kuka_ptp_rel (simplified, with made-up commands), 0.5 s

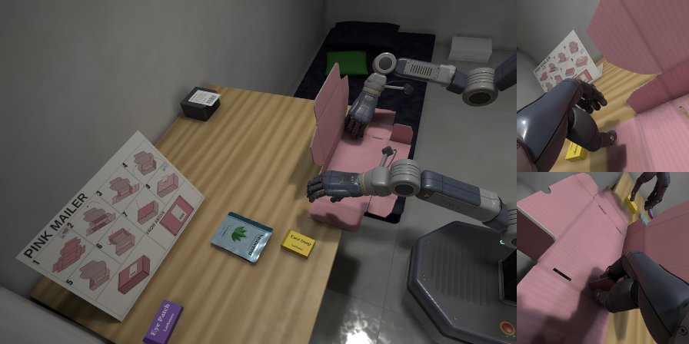R joints 15 38 -22 64 50 -82 -83, 568 -118 802, 21 0 -98, 9 100 2, 0, tips 16 41 123, 21 53 126, 5 51 124, -12 48 121, -27 47 109. L joints -9 15 14 93 -2 -48 -2, 601 220 858, 40 2 -92, -92 -7 -40, 46, tips 15 -16 124, 21 -77 125, 4 -77 125, -12 -78 121, -27 -80 109. Torso joints 564. Base. Camera 474 750 1613, 34 -56 -76, -91 -38 -14

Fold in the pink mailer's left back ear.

R: PTP_REL {A1 0.01, A2 -0.04, A3 -0.01, A4 0.10, A5 -0.03, A6 -0.02, A7 0.05}
R: GRIP(0.1)
L: PTP_REL {A1 -8.46, A2 -1.45, A3 -0.94, A4 -5.16, A5 -14.79, A6 7.62, A7 16.87}
L: GRIP(45.5)
